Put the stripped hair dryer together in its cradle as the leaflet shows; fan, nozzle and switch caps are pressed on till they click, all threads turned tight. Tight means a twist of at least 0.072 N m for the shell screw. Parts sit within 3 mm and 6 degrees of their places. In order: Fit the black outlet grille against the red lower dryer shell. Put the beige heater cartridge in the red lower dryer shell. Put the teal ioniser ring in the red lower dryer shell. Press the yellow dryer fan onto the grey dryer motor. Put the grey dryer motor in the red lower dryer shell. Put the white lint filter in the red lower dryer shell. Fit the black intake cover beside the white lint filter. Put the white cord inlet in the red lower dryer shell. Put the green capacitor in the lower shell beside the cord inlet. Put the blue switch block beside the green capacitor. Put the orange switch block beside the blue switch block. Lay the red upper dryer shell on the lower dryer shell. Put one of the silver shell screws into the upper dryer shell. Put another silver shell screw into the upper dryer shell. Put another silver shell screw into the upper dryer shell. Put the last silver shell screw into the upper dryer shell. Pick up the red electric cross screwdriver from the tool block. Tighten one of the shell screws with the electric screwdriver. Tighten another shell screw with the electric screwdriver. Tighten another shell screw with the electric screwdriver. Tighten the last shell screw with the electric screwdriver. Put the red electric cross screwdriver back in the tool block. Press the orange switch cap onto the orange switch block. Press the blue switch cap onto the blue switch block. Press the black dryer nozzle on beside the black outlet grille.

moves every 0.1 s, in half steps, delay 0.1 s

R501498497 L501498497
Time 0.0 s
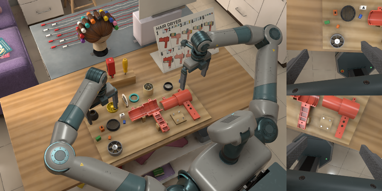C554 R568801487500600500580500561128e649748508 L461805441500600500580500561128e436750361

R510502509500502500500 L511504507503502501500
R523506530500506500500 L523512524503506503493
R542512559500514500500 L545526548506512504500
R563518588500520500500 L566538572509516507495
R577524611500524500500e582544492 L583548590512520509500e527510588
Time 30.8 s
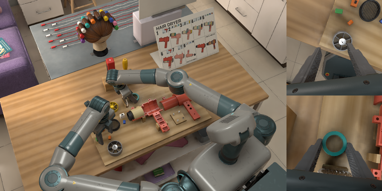C554 R494870514535592518545500411058e553790483 L462836429500600500554500584063e429779351

R518410472480502539500
R520412467476502545500
R521418463474500547500
R520424461474500547500
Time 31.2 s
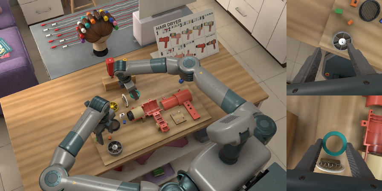C554 R496857511517598510545501411058e571781499 L463836429500600500554500584063e429779351

R520436461474500547500
R518446462473500550500
R519460464473500550500e627518553
R519472464473500550500e625532547 Le501494504
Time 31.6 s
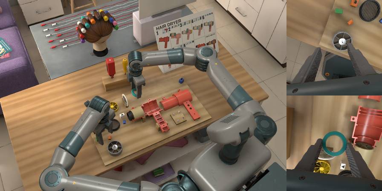C554 R498848505493600498545501411058e591781509 L463836429500600500554500584063e429779351

R519480464473500550500
R519486464473500550500
R519490464473500550500
R521492463475500549500
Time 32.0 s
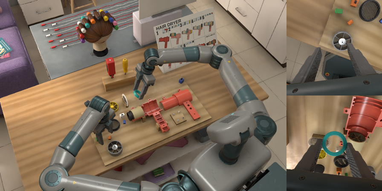C554 R501845500468593485545501410058e610787514 L463836429500600500554500584063e429778351

R521492463475500549500
R521492465475500549500
R521494465475500549500
R522496467475500549500
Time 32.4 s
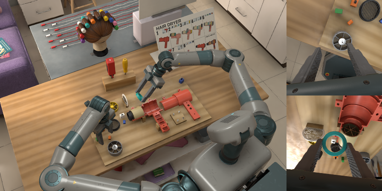C554 R504845494446580473544500410058e627798515 L463836429500600500554500584063e429778351

R522498467475500549500
R522500467475498549500
R522502467475498549500
R523506469476500547500
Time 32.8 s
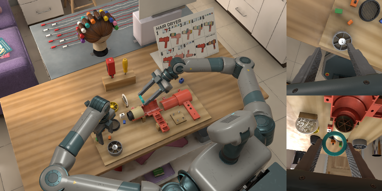C554 R507845489428560464545500411058e642811512 L463836429500600500554500584063e429778351

R519528476483502536500
R514550485490502525500
R507564491
R502562495
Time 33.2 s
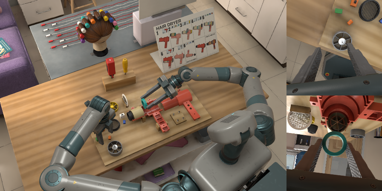C554 R509849486419542460545500410058e649823507 L463836429500600500554500584063e429778351

R501544497499500503500
hold
hold
hold
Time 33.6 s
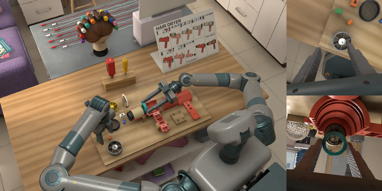C554 R509856486418540459544500410058e650827506 L463836429500600500554500584063e429778351

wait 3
R499498498
R497498499
hold
hold
